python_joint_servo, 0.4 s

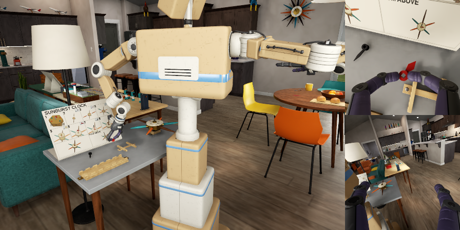R joints 105 123 -100 101 -56 70 144, 234 -452 494, 54 83 -14, 79 -56 -27, 126, tips 0 -74 146, 0 74 147. L joints 2 68 -108 112 28 -69 -109, -29 482 61, -1 44 -90, 99 -9 -6, 13, tips 0 17 130, 0 -13 130. Torso joints 698. Base. Camera -1069 -385 637, 87 38 -31, 40 -92 -2
right.servo_j([1.835, 2.150, -1.745, 1.767, -0.981, 1.229, 2.511])
right.gripper.move(0.126)
right.move_thumb(0.000, -0.074, 0.146)
right.move_index(0.000, 0.074, 0.147)
left.servo_j([0.033, 1.188, -1.890, 1.962, 0.489, -1.201, -1.910])
left.gripper.move(0.013)
left.move_thumb(0.000, 0.017, 0.130)
left.move_index(0.000, -0.013, 0.130)
torso.move(0.698)
base.move(0.000, 0.000, 0.000)

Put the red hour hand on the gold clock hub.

right.servo_j([1.834, 2.149, -1.744, 1.767, -0.981, 1.229, 2.511])
left.servo_j([0.244, 1.289, -1.839, 2.100, 0.359, -1.173, -2.286])
left.gripper.move(0.000)
left.move_thumb(0.000, 0.012, 0.127)
left.move_index(0.000, -0.005, 0.126)
